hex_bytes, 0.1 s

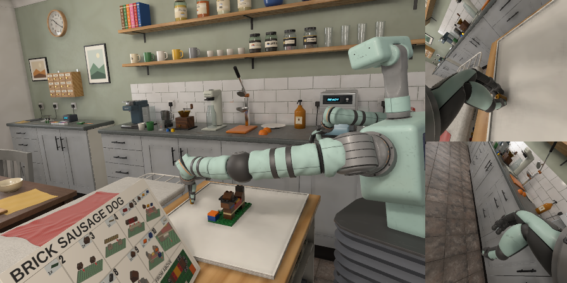R 489 389 1444, -2 100 2, -29 -2 96, 40, tips 13 13 104, 20 66 105, 5 66 105. L -112 507 1172, -1 100 0, 13 0 -99, 9, tips 13 -28 105, 20 -48 105, 6 -51 105. Base. Camera 1385, -1 22 98, 100 6 0

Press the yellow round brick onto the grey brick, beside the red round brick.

8008008008008008007EE800800800800800800800800800800800800800800800FFF800800800800800800800800800800800800
